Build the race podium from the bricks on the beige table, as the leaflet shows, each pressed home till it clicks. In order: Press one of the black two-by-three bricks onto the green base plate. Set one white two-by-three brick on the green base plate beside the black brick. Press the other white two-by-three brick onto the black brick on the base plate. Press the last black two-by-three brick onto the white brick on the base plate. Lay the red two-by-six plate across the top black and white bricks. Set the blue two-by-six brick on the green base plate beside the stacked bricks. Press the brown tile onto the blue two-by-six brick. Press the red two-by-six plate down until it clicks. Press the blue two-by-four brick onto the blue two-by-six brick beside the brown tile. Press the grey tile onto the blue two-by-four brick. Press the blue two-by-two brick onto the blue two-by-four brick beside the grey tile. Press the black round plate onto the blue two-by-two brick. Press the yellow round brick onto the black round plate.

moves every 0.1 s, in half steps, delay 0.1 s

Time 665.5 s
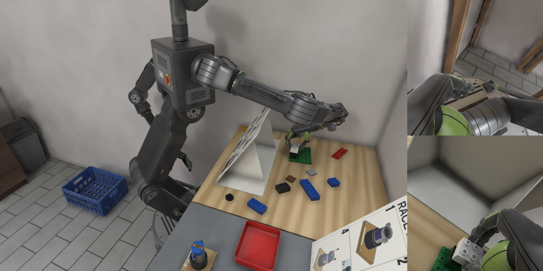C532 R592656470484599500408485535026t514525624i523566625m506566625r490543556l478541551e571587423 L452726523503562422404479480096t515512623i521394624m504394625r488393622l472396602e399625560

R497508501500492496500
hold
hold
R499498502
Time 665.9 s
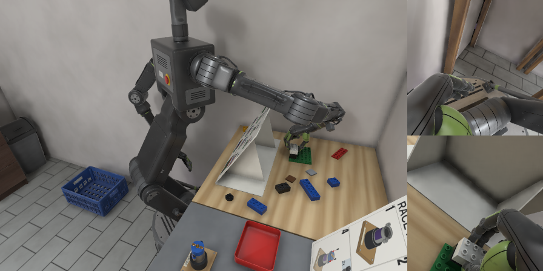C532 R592658470487599499405488530026t514525624i523566625m506566625r490543556l478541551e571587423 L452726523503562422404479480096t515512623i521394624m504394625r488393622l472396602e399625560

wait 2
R500502500501502498500
R500506500500504500500e502496501
R498506499500504500500
Rt502531489i499486496m500482492
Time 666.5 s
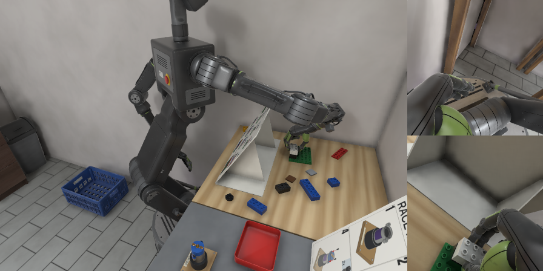C532 R592659470487599499406488531026t514525624i523566625m506566625r490543556l478541551e571587423 L452726523503562422404479480096t515512623i521394624m504394625r488393622l472396602e399625560

hold
hold
R499506502
R499512502
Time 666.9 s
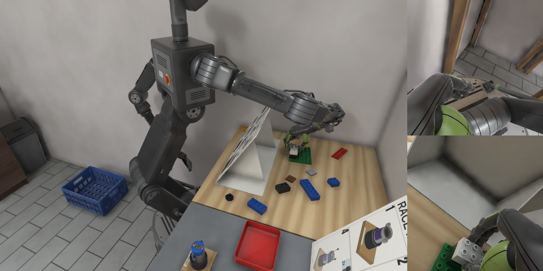C532 R592659470488599499406489532026t514525624i524566625m507566625r490543556l478541551e570587423 L452726523503562422404479480096t515512623i521394624m504394625r488393622l472396602e399625560

R500518500
R500522500
R498526499
R498526499t504532488m498484493
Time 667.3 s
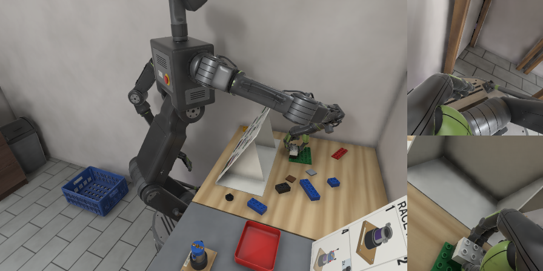C532 R592660470488599500406489532025t515525624i524565625m507565625r490543556l478541551e571588424 L452726523503562422404479480096t515512623i521394624m504394625r488393622l472396602e400625560

R498526499
R498522499
R498508499
R500496500
